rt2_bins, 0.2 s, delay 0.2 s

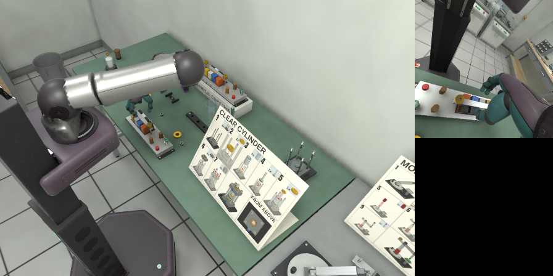R 375 95 126, 2 2 -100, -86 51 -1, 42, tips 15 19 124, 23 75 125, 6 75 125, -10 40 66, -22 39 60. Base. Camera -174 -697 1009, 51 41 -75, 63 -78 0

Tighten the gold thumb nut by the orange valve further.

0 130 138 128 126 128 200 144 128 128 128 128 128 128 128 128 128 128 128 128 128 128 128 128 128 128
